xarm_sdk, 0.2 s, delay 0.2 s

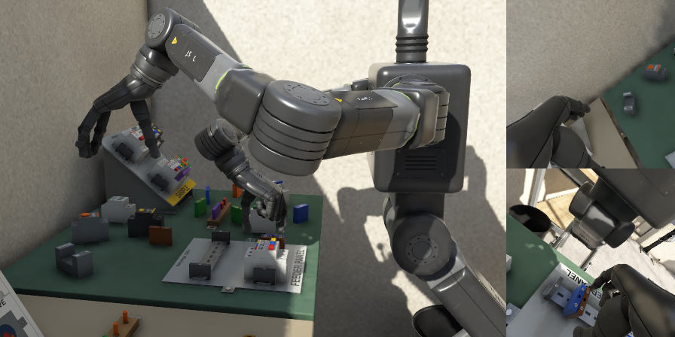R 300 70 78, -1 -1 -100, -100 -2 1, 40, tips 15 9 124, 15 84 126, 6 43 71, -10 41 61, -22 40 55. L 524 296 284, 0 0 -100, -100 0 0, 96, tips 15 12 123, 21 -106 124, 4 -106 125, -13 -107 122, -28 -104 102. Base. Camera 160 1099 458, 16 -96 -23, -99 -16 1
right.set_servo_cartesian([299.9, 70.4, 77.8, 179.7, -0.3, -88.7])
right.set_gripper_position(350)
right.move_thumb(15.0, 9.1, 124.2)
right.move_index(14.8, 84.4, 125.6)
right.move_middle(6.3, 43.0, 71.0)
right.move_ring(-9.7, 41.4, 60.8)
right.move_little(-21.7, 40.1, 54.7)
left.set_servo_cartesian([523.5, 295.5, 284.4, 179.9, 0.0, -90.0])
left.set_gripper_position(850)
left.move_thumb(15.1, 12.0, 123.1)
left.move_index(21.1, -105.7, 124.2)
left.move_middle(4.0, -106.2, 125.3)
left.move_ring(-12.5, -106.9, 121.5)
left.move_little(-28.1, -104.4, 102.2)
base.move(0.0, 0.0, 0.0)

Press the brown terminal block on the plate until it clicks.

right.set_servo_cartesian([319.3, 71.1, 66.9, 179.8, -0.3, -89.2])
right.move_thumb(15.1, 9.4, 124.2)
right.move_index(15.2, 84.0, 125.7)
right.move_middle(6.3, 43.7, 73.6)
right.move_ring(-9.7, 40.6, 64.9)
right.move_little(-20.8, 39.7, 58.6)
left.set_servo_cartesian([523.7, 295.6, 284.2, 179.9, 0.0, -90.0])
